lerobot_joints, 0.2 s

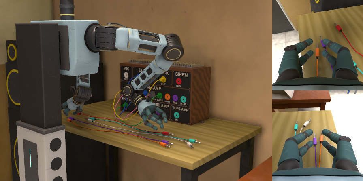R joints 85 36 -140 120 64 -103 -81, 277 -346 89, -5 -82 -57, -100 5 1, 23, tips 19 -20 131, 19 20 131, -19 20 131, -19 -20 131. L joints 74 10 -140 119 65 -109 -68, 233 241 65, 22 79 -57, 96 -27 0, 24, tips 19 20 131, 19 -20 131, -19 -20 131, -19 20 131. Torso joints 781. Base. Camera -915 -1268 511, 73 66 -18, 67 -75 0
{"right_j1.pos": 85.3, "right_j2.pos": 36.3, "right_j3.pos": -140.1, "right_j4.pos": 119.7, "right_j5.pos": 64.0, "right_j6.pos": -103.1, "right_j7.pos": -80.7, "right_grip.pos": 21, "right_thumb_x.pos": 18.6, "right_thumb_y.pos": -19.8, "right_thumb_z.pos": 130.8, "right_index_x.pos": 18.6, "right_index_y.pos": 19.7, "right_index_z.pos": 130.9, "right_middle_x.pos": -18.6, "right_middle_y.pos": 20.0, "right_middle_z.pos": 131.0, "right_ring_x.pos": -18.6, "right_ring_y.pos": -20.2, "right_ring_z.pos": 131.0, "left_j1.pos": 74.0, "left_j2.pos": 10.2, "left_j3.pos": -139.8, "left_j4.pos": 118.7, "left_j5.pos": 65.2, "left_j6.pos": -108.6, "left_j7.pos": -68.1, "left_grip.pos": 22, "left_thumb_x.pos": 18.6, "left_thumb_y.pos": 20.2, "left_thumb_z.pos": 131.2, "left_index_x.pos": 18.6, "left_index_y.pos": -20.1, "left_index_z.pos": 131.1, "left_middle_x.pos": -18.6, "left_middle_y.pos": -20.1, "left_middle_z.pos": 130.9, "left_ring_x.pos": -18.6, "left_ring_y.pos": 20.1, "left_ring_z.pos": 130.9, "t1.pos": 780.5, "forward.pos": 0.0, "left.pos": 0.0, "turn_left.pos": 0.0}

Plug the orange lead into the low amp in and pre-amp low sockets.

{"right_j1.pos": 81.9, "right_j2.pos": 41.0, "right_j3.pos": -140.8, "right_j4.pos": 117.1, "right_j5.pos": 61.4, "right_j6.pos": -100.5, "right_j7.pos": -79.2, "right_grip.pos": 21, "right_thumb_x.pos": 18.6, "right_thumb_y.pos": -19.9, "right_thumb_z.pos": 130.8, "right_index_x.pos": 18.6, "right_index_y.pos": 19.7, "right_index_z.pos": 130.8, "right_middle_x.pos": -18.6, "right_middle_y.pos": 20.4, "right_middle_z.pos": 131.0, "right_ring_x.pos": -18.6, "right_ring_y.pos": -20.5, "right_ring_z.pos": 130.9, "left_j1.pos": 73.9, "left_j2.pos": 10.2, "left_j3.pos": -139.8, "left_j4.pos": 118.6, "left_j5.pos": 65.1, "left_j6.pos": -108.4, "left_j7.pos": -68.3, "left_grip.pos": 22, "left_thumb_x.pos": 18.5, "left_thumb_y.pos": 20.4, "left_thumb_z.pos": 130.6, "left_index_x.pos": 18.6, "left_index_y.pos": -20.1, "left_index_z.pos": 131.1, "left_middle_x.pos": -18.6, "left_middle_y.pos": -20.4, "left_middle_z.pos": 130.9, "left_ring_x.pos": -18.6, "left_ring_y.pos": 20.4, "left_ring_z.pos": 130.7, "t1.pos": 781.0, "forward.pos": -0.1, "left.pos": 0.0, "turn_left.pos": 0.0}
